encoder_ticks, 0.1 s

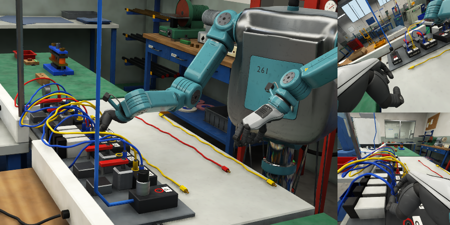R joints 40 7 -10 65 -41 -105 143, 543 -422 84, 45 -46 -77, -71 -70 1, 0, tips 17 35 106, 19 56 108, 6 44 74. L joints -65 146 43 123 33 -37 113, 439 94 152, -6 -24 -97, -97 25 0, 16, tips 17 -25 106, 17 -68 107, 6 -44 74. Torso joints 384. Base. Camera 1655 755 633, -76 -59 -28, -63 78 6
2501,2132,1932,2784,1577,859,3680,0,17,35,106,19,56,108,6,44,74,1314,3704,2541,3448,2427,1626,3333,16,17,-25,106,17,-68,107,6,-44,74,384,0,0,2048

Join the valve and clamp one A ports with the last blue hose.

2502,2132,1932,2784,1577,859,3681,0,17,38,106,19,51,108,6,44,74,1314,3705,2541,3448,2428,1626,3333,16,17,-25,106,17,-68,107,6,-44,75,384,0,0,2048
